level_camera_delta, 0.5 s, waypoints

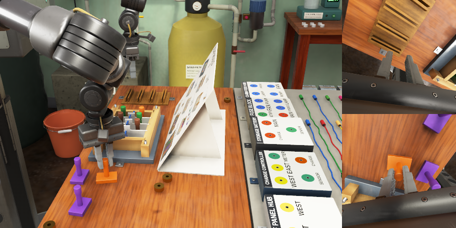R -189 566 823, 0 100 0, -89 0 -47, 17. L -158 502 1339, 0 100 0, 19 0 -98, 27. Base. Camera 624, -1 45 89, 100 2 0

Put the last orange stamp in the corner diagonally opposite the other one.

R499461500500500500495 L500500500 B500500500
